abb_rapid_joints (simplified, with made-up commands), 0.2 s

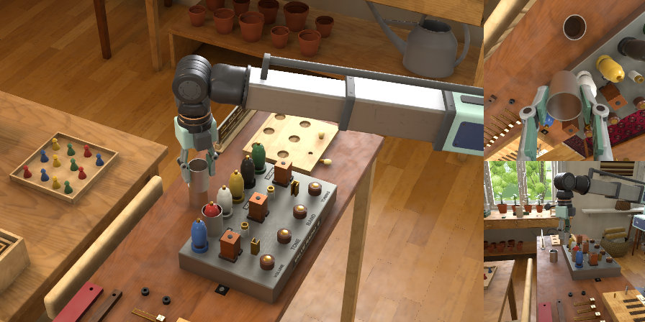R joints -23 98 162 163 0 -98 62, 765 303 166, 0 0 -100, -63 -78 0, 41. Torso joints 637. Base. Camera 132 1300 1204, 36 -67 -65, -89 -46 -1
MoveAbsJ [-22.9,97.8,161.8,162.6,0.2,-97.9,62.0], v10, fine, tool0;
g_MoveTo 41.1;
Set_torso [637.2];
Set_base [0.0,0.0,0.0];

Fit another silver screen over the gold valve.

MoveAbsJ [-20.7,99.8,140.3,141.1,0.2,-99.9,64.8], v500, fine, tool0;
g_MoveTo 34.4;
